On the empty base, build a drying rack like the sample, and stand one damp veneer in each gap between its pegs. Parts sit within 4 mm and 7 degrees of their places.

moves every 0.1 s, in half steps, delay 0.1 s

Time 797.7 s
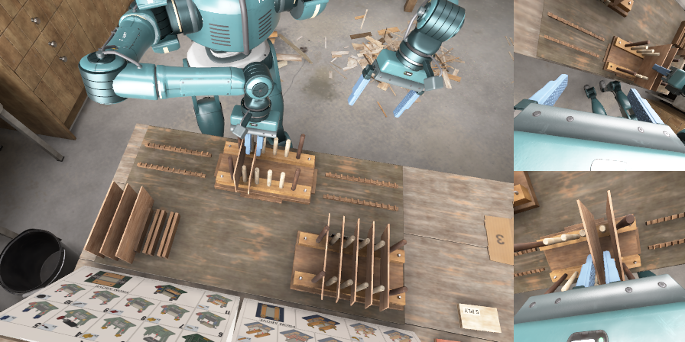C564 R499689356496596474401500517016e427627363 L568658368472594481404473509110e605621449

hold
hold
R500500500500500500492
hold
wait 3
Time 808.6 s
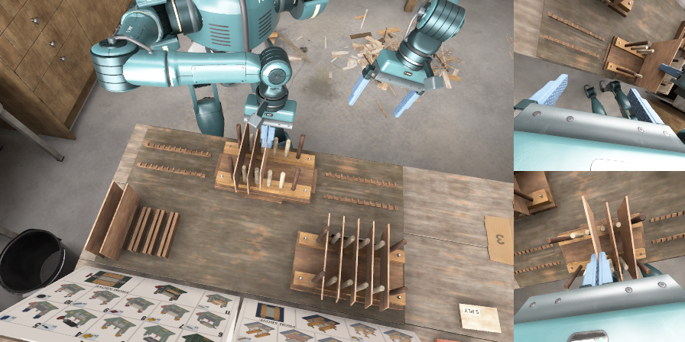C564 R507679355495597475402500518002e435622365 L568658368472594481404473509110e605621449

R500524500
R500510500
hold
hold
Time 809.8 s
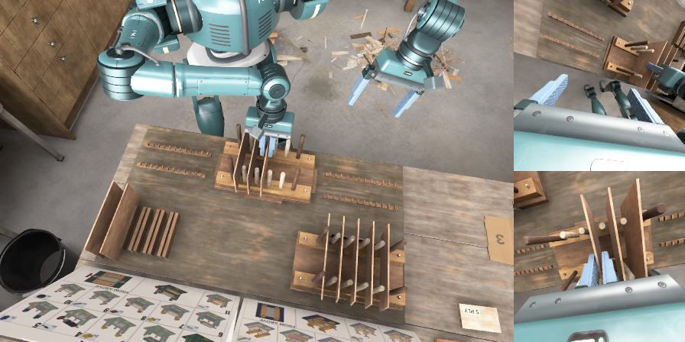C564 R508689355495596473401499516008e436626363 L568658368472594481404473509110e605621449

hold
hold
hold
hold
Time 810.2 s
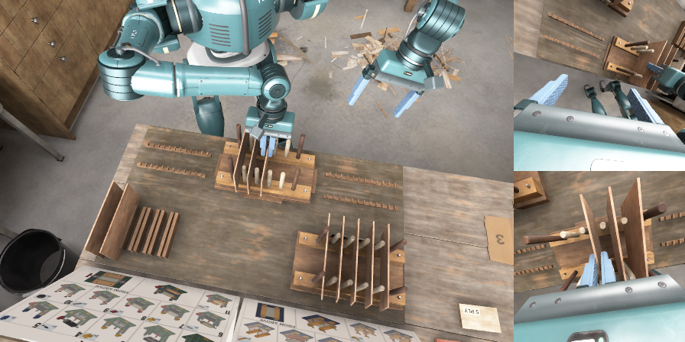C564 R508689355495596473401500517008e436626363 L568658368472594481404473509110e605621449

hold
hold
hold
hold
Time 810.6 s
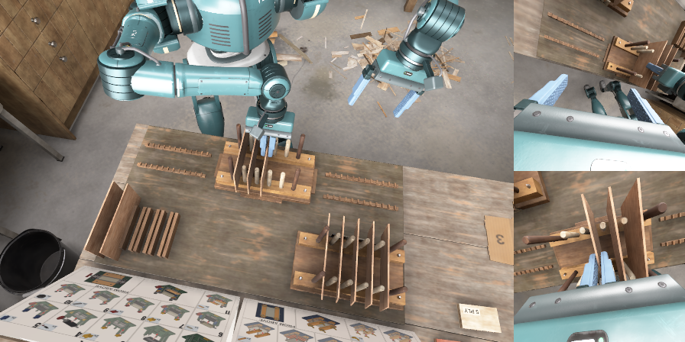C564 R508689355495596473401500516008e436626363 L568658368472594481404473509110e605621449

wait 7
R500500500500500500508
hold
hold
hold
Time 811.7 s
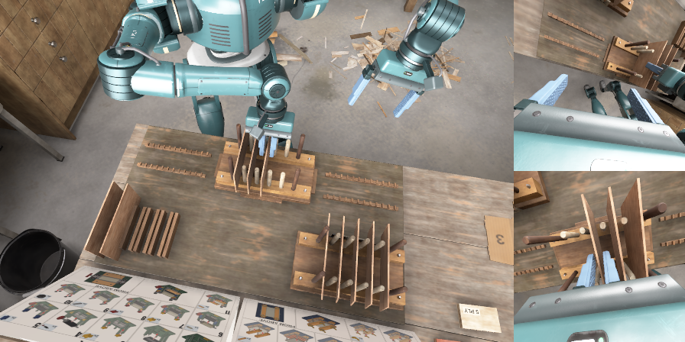C564 R508689355495596473401500517016e436626363 L568658368472594481404473509110e605621449

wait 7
R500478500
R498454500500500500510
R494438498
R486434492
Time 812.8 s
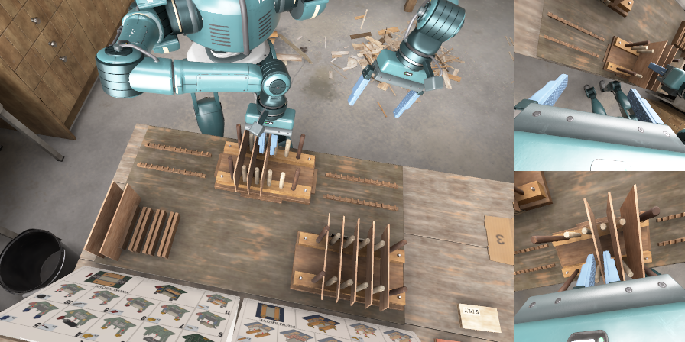C564 R508685355495596473401500516018e435624364 L568658368472594481404473509110e605621449

R460440481502500500500
R431454468504500498500
R409472460506500498500
R403486458508500498500e408508510
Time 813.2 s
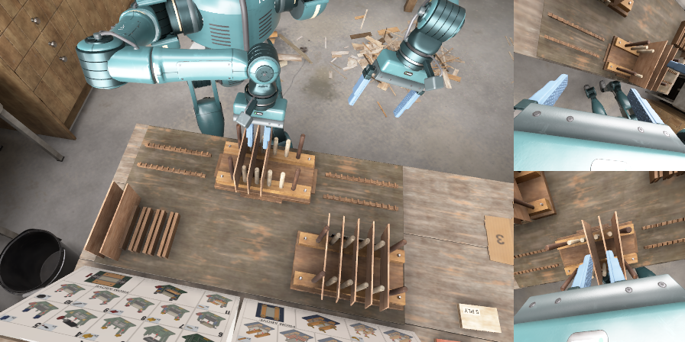C564 R499672351496597474401500517026e426620366 L568658368472594481404473509110e605621449

R403494458510502498500
R401498458510502500500
R399502456510500500500
R401506456510500498500
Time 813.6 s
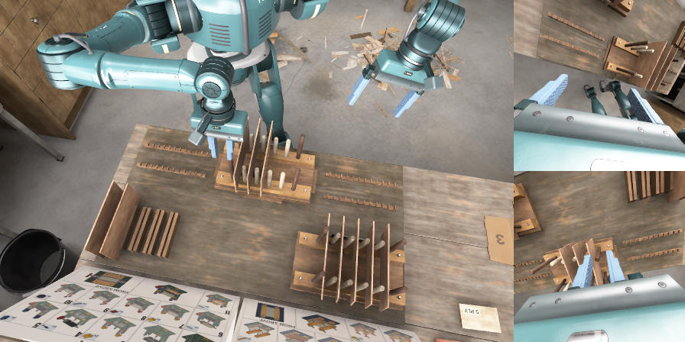C564 R478670342497598481401500517026e407623368 L568658368472594481404473509110e605621449

R401508458510500498500
R401510458508500498500e441522525
R401512458508502500500e447518527
R401514458508502500500
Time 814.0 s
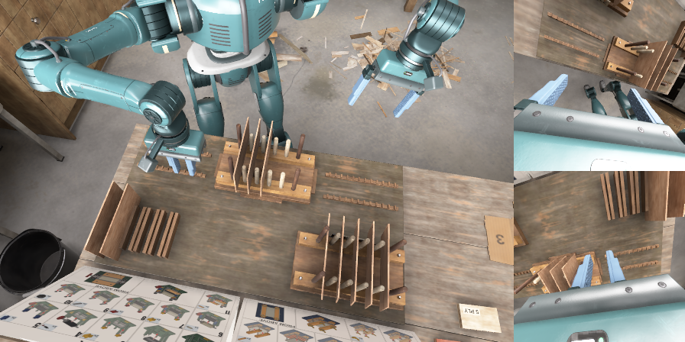C564 R457672333499599488401500517026e392629373 L568658368472594481404473509110e605621449

R403518458510500498500
R403522456510500498500
R403528458508500498500
R405532460506500500500
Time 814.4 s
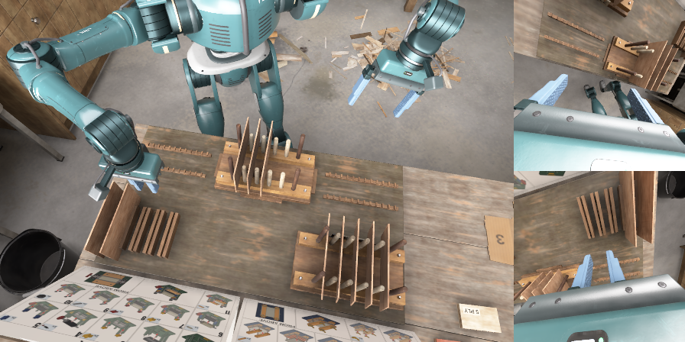C564 R436675323500600496402500518026e383634377 L568658368472594481404473509110e605621449

R411538462504500500500
R423544464502502500500e488512508
R447544477
R470536487
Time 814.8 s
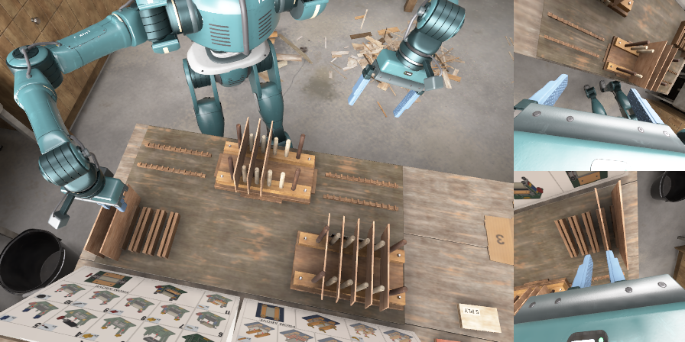C564 R418683314501600500402501518026e379639379 L568658368472594481404473509110e605621449

R488522494
hold
R500502500
hold
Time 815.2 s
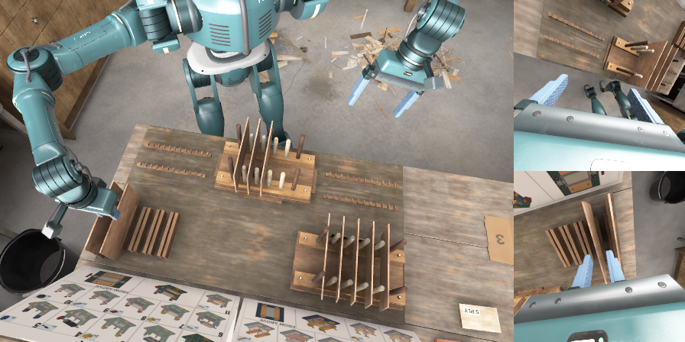C564 R414688312501600500402501518026e379640379 L568658368472594481404473509110e605621449

hold
hold
R504518500500498500497
R506536500502498502497
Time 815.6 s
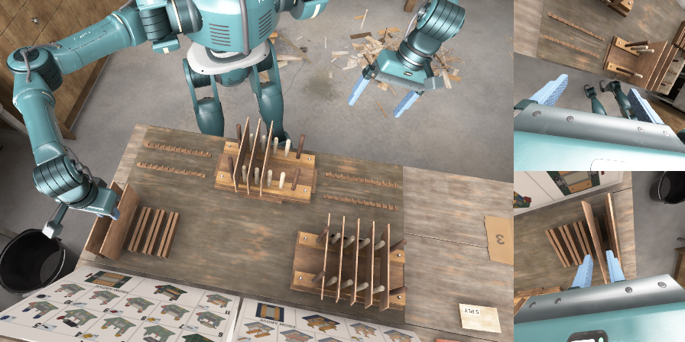C564 R414689313501600500402501518026e378640379 L568658368472594481404473509110e605621449

R504542498502498502500
R502536498
R500524500
R498514502498500500477 L500500500
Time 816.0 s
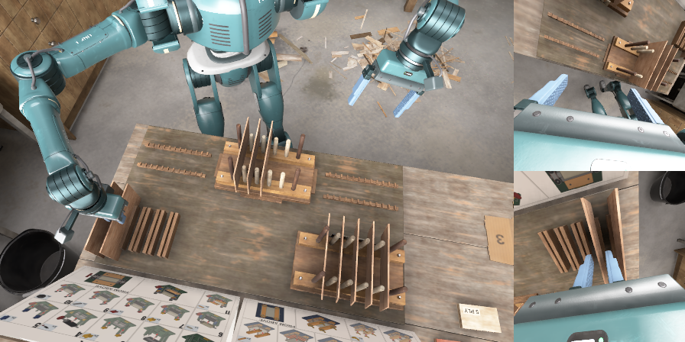C564 R415697312500600501401499517023e379643378 L568658368472594481404473509110e605621449

R500508502
R500506500
hold
hold
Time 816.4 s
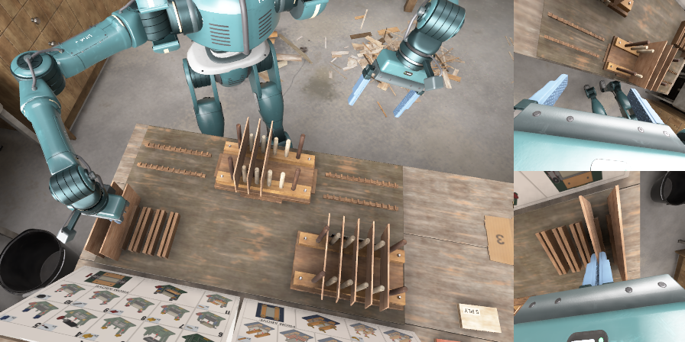C564 R414698312500600500401500517002e378643379 L568658368472594481404473509110e605621449

hold
R500480500
R500456500
R502432500
R508418502
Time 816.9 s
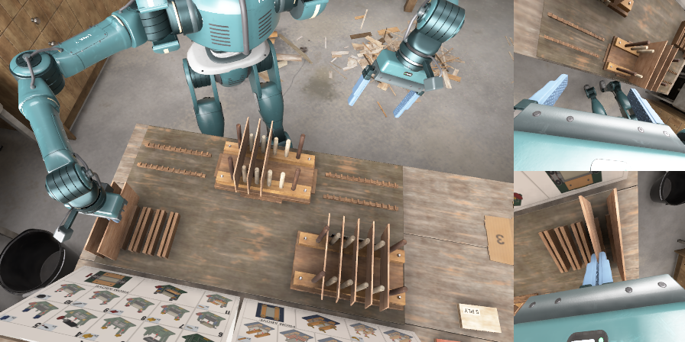C564 R414694312500600500401500517002e379642379 L568658367472594481404473509110e605621449

R530412509
R552414517502500500500e522462491
R569424526
R579434530
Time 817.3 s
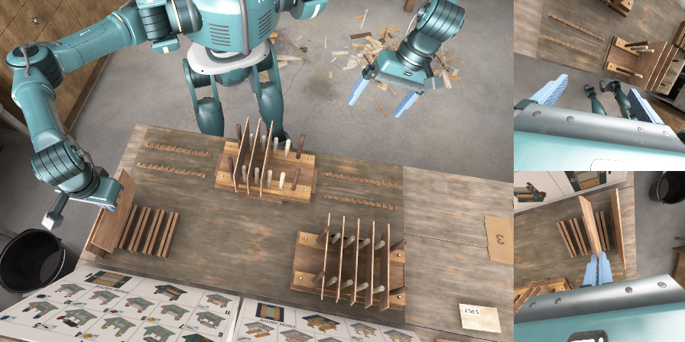C564 R420676315500600500401500517002e381636378 L568658367472594481404473509110e605621449

R587444532500500498500
R591450534
R593454536
R595460536e546466483
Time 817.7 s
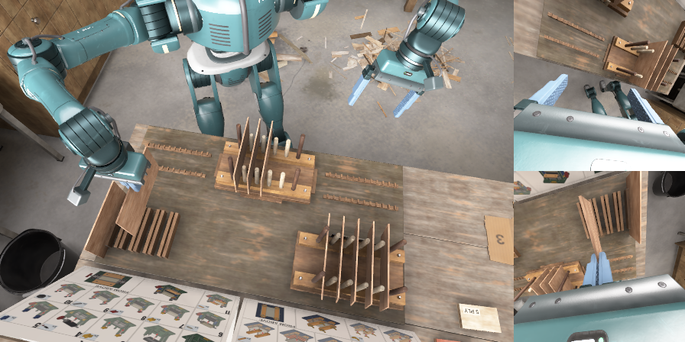C564 R438664322500600500401500517002e388630375 L568658367472594481404473509110e605621449

R597466536e550466485
R597468536e556468483
R597472536
R599474538
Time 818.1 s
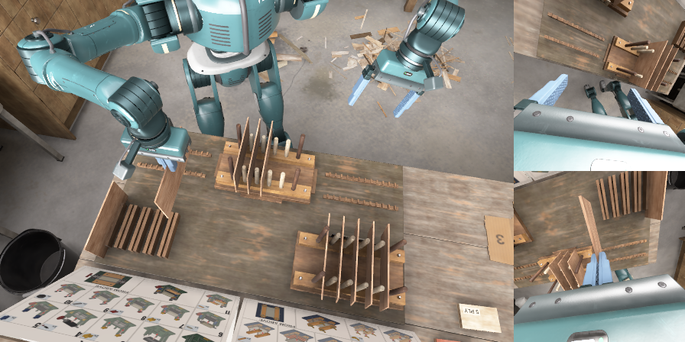C564 R458656330500600500401500517002e399623371 L568658368472594481404473508110e605621449

R601478538
R601482538500502500500
R601490538e574478494
R601494538e576478498
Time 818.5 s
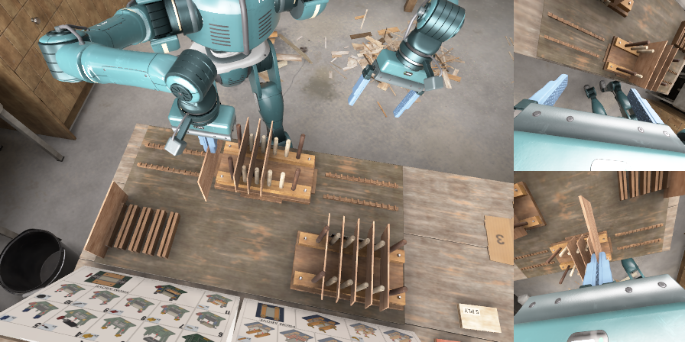C564 R480651339500600500402500518002e414618368 L568658367472594481404473509110e605621449

R599500538e578486500
R601510538e580494500
R597526538e576502500
R589540534e568510500
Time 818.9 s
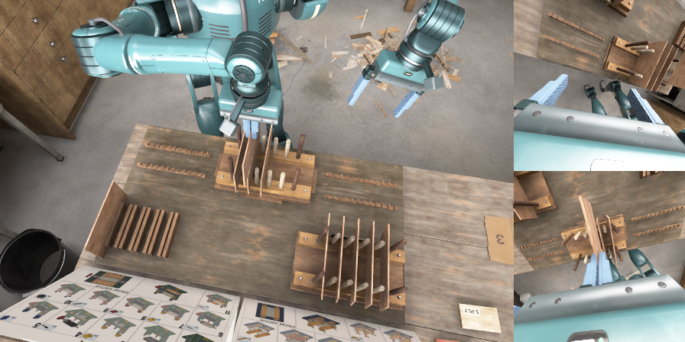C564 R501651347499600500402499518002e431615368 L568658368472594481404473508110e605621449

R561560523e544520495
R538576515
R516578506
R504576502
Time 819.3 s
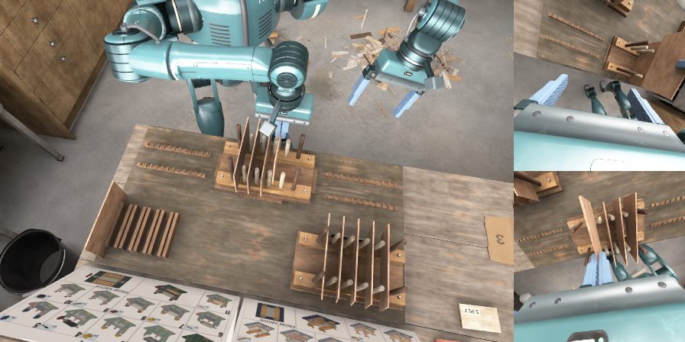C564 R516664353500600500402500518002e442618367 L568658368472594481404473509110e605621449

R498574500
R498570500
R498558500
R500544500
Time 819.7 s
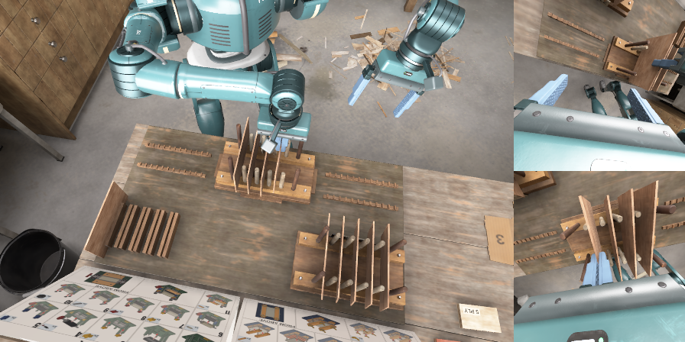C564 R516679353500600500402500518002e441626364 L568658367472594481404473509110e605621449

R500526500
hold
hold
R498500500
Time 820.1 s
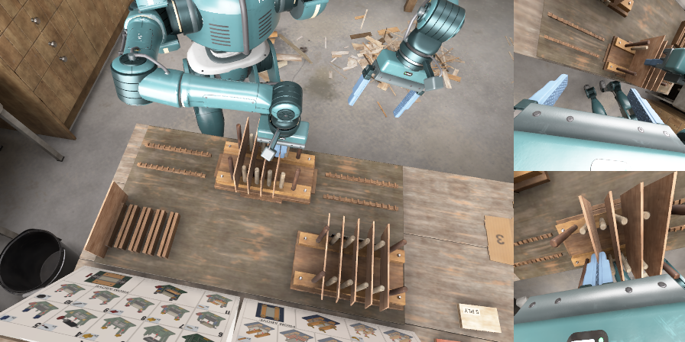C564 R516686353500600500402500518002e441629363 L568658368472594481404473509110e605621449

hold
R500500500
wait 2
R502504504
R502508508498500498500
R502512506
